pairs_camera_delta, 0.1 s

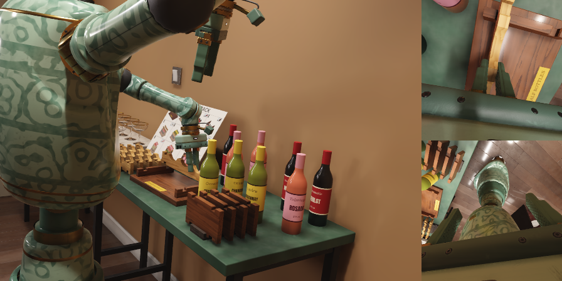R -15 -142 899, -22 93 28, -17 25 -95, 110. L -62 100 1534, 7 100 3, -77 8 -63, 14. Base. Camera 495, 9 -98 -20

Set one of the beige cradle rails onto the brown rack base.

R: position x=+0 y=+0 z=+0 | L: position x=+0 y=+5 z=+1 grip=-14 | base forward=+0 left=+0 turn_left=+0.0
